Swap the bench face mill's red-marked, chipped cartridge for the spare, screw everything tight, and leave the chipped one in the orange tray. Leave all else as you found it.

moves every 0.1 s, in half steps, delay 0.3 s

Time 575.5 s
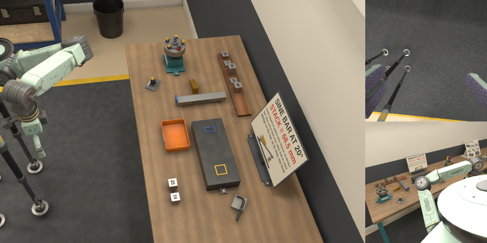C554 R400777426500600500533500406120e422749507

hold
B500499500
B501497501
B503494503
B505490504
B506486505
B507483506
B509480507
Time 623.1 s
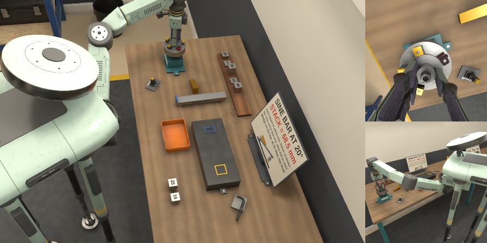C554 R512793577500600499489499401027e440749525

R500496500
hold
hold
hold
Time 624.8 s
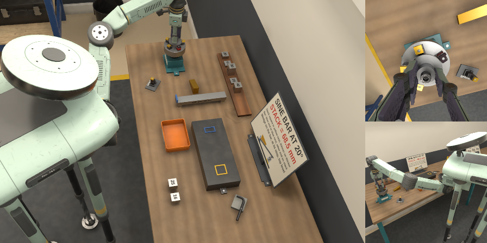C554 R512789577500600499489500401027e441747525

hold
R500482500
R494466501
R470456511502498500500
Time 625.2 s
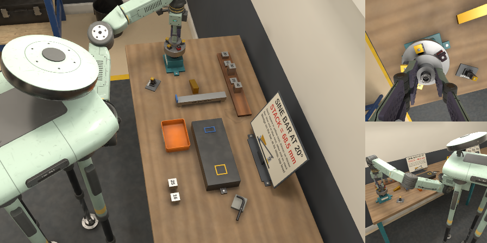C554 R512788577500600499489499401027e441747525

R439460521502494500500
R411474530500490500500
R398490534500488500500
R398512536500488500500
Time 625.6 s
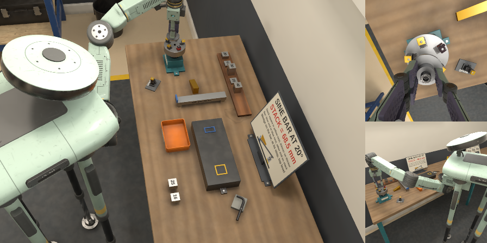C554 R505781580500600500491500400027e439744523

R406536534500490500500
R428570525500492502500
R448594517500494502500
R470604511500496500500
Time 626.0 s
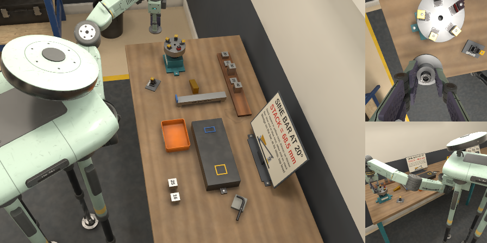C554 R484783587500600500499500400027e427745521

R480608507
R491606504
R496596501
R498572500
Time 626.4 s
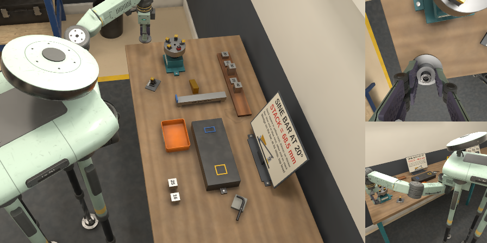C554 R476805590500600500502500400027e417754522

R498548500
R500530500
R500522500
R500512500
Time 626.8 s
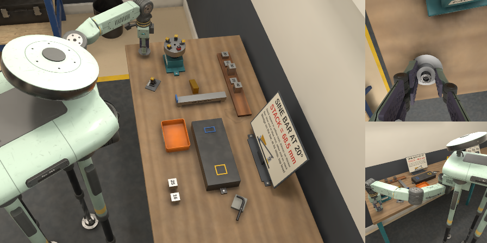C554 R475822590500600500502500400027e414761524

hold
hold
R500500500500498500512
hold
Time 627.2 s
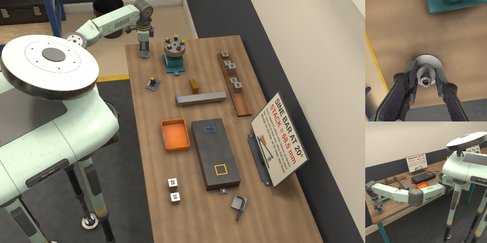C554 R476825590500600500502500400027e414763524

hold
hold
hold
hold
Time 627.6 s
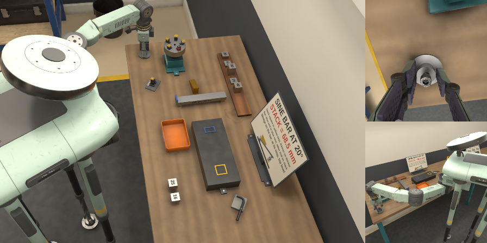C554 R476825590500600500503500400039e414763524

R500486500
R500458500
R502424498500502500500
R505400497500504500500e516464493
R509388496500506500500
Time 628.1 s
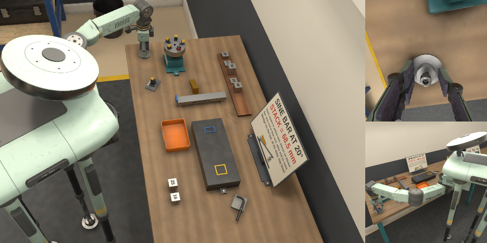C554 R476823590500600500503500400039e414761524

R516386493500512500500
R532396483500524500484
R552404473500538500500
R569434466500552502500
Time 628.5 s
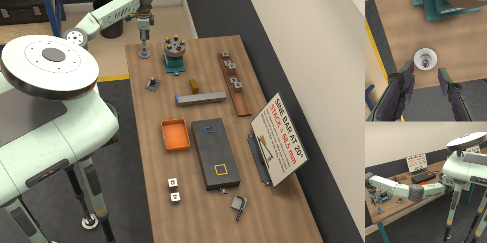C554 R477802590500600500500500400039e418752522

R587466457500566502500
R596492453500574500500
R597502451500574500500
R594512452500572500500
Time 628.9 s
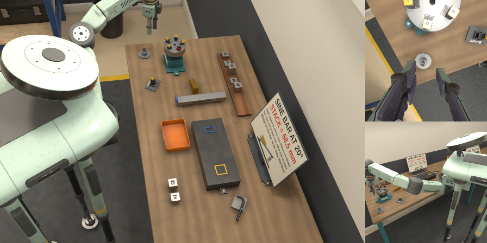C554 R489784583500600500468500405025e428746522

R590524456500568500500
R569534466500552500500
R536540482500526500500
R511544494498508498500
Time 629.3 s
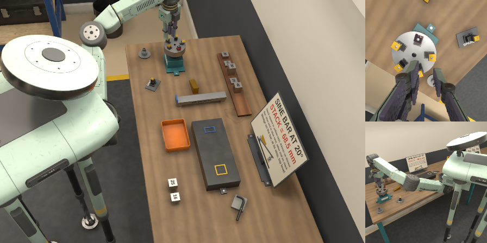C554 R509785573500600500423500436023e438749525

R500538500498502498500
R500526502
hold
hold
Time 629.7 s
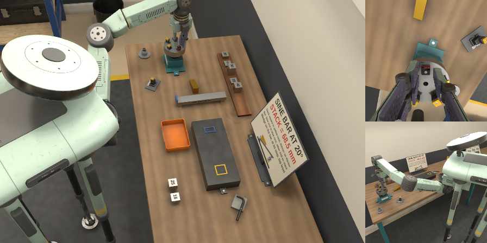C554 R517794569500600500413500451023e439752527

hold
R500500500500500500476
hold
hold
hold
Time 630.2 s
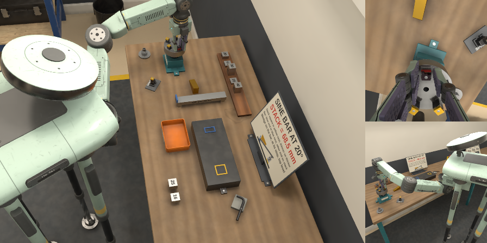C554 R517796569500600500413500451023e439753527

hold
hold
R500492500
R500480500
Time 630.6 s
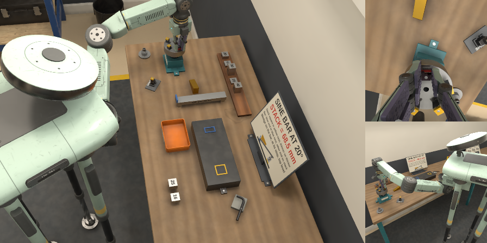C554 R517796569500600500413500451015e439753527

R498468500
R498456498
R498448498
R500432498
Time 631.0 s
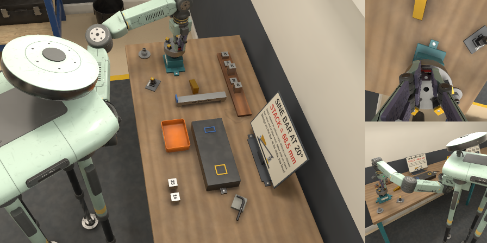C554 R517795570500600499413500451015e439752527

R500426478502506500500
R502442445502520502500
R501468415500534502500
R501484394498544500500
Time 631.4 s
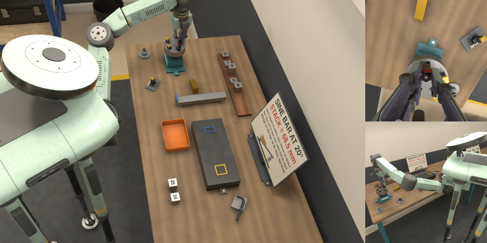C554 R516783569501600500412501452015e441747524

R501496386498546500500e462502495
R501500382498548502500
R501506382498548502500
R502512380498548502500
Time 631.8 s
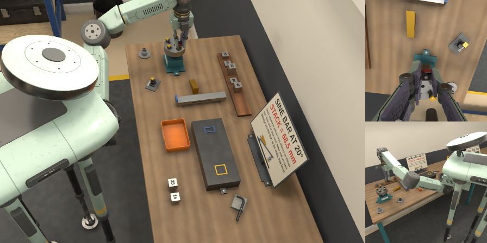C554 R517777550500600501403501476015e434744522

R502516380496546501500
R502522380496548499500
R501526382498548500500
R501530382498548502500
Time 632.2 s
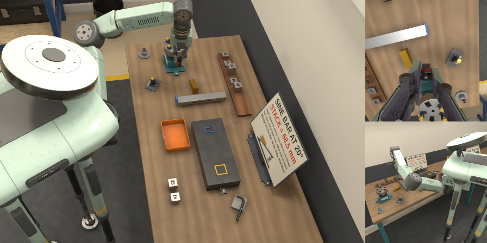C554 R517778525500600502401500511015e431744521

R503534385498546502500
R503540387498546500500
R502542391498544500500e544518516
R502544392498542502500
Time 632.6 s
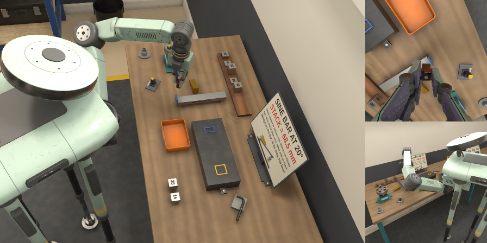C554 R517783500500600501410499544015e434746523

R502544411496536501500
R501540437496526499500
R500526467498512500500
R501514486
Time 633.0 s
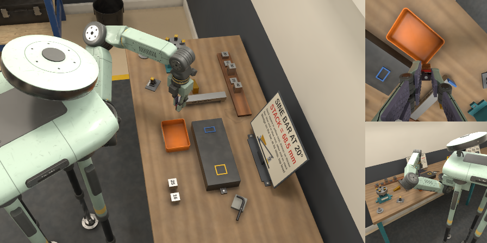C554 R517792477500600501429499570015e444748525

R501504496498502500500
hold
hold
R496526497
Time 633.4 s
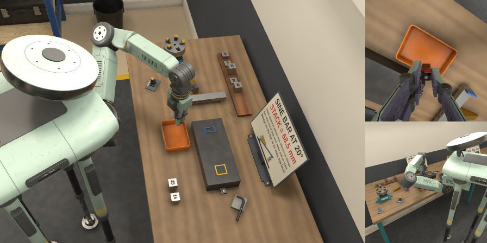C554 R517797471500600501435499576015e447749525

R492554497e507538518
R491576496e515564527
R494580497e512558523
R496566497
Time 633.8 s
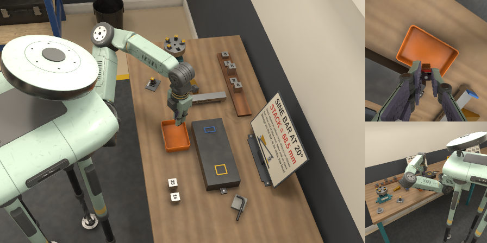C554 R517801470500600500435500576015e447752527

R498546500
R500528500
R500522500
R500512500
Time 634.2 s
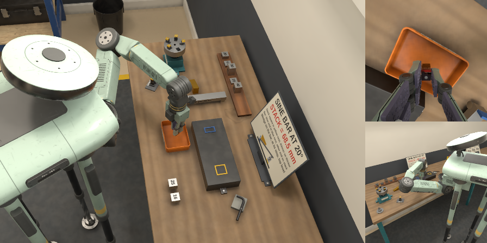C554 R516816470500600500435500576015e449761530

hold
hold
R500500500
hold
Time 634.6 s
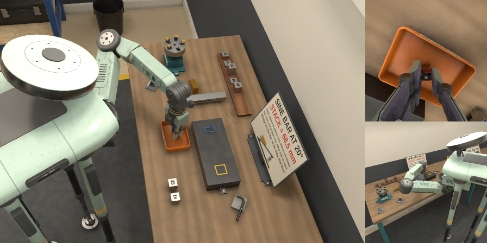C554 R516820470500600500435500576015e449762531

hold
hold
R500500500500500500512
hold
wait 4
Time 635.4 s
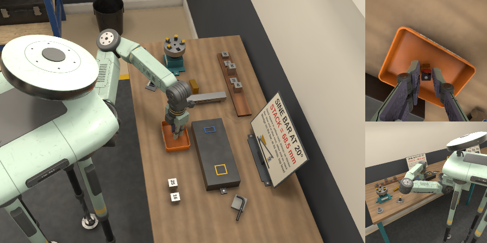C554 R516820470500600500435500576027e449762531

R500488500
R500460500
R497430508500498500537
R491410525500496500500
R481414549500490500500
